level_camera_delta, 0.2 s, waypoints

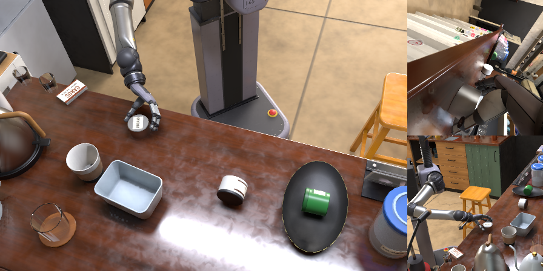R -263 995 733, -33 51 -80, 92 -2 -39, 81, tips 13 -10 103, 18 88 104, 3 88 105, -10 86 102. Camera 1024, -6 82 56, 100 7 0

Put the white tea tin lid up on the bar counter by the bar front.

R523460488507497493500t500499500i500500500m500501500r500504500
